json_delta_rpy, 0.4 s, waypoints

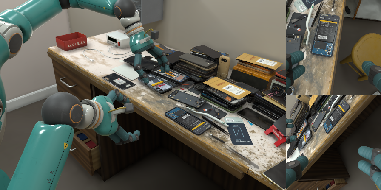R 483 107 157, 34 76 -55, 33 -65 -69, 73, tips 0 -46 146, 12 44 147, -12 44 147. L 519 368 160, 49 -25 -84, -51 -86 -4, 84, tips 0 51 146, 12 -50 147, -12 -50 147. Camera 614 -433 560, -15 84 -52, 99 17 0

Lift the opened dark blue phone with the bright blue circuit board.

{"right": {"position": {"x": 23.5, "y": 81.2, "z": -48.3}, "rotation": {"roll": -1.3, "pitch": 17.8, "yaw": -17.6}, "thumb": {"thumb_x": 0.0, "thumb_y": 0.1, "thumb_z": -0.6}, "index": {"index_x": 0.0, "index_y": -0.1, "index_z": 0.1}, "middle": {"middle_x": 0.0, "middle_y": -0.1, "middle_z": 0.1}}, "left": {"position": {"x": 83.0, "y": -38.0, "z": -42.3}, "rotation": {"roll": 5.6, "pitch": 6.7, "yaw": -10.0}, "thumb": {"thumb_x": 0.0, "thumb_y": 0.3, "thumb_z": 0.0}, "index": {"index_x": 0.0, "index_y": -0.4, "index_z": 0.0}, "middle": {"middle_x": 0.0, "middle_y": -0.4, "middle_z": 0.0}}}
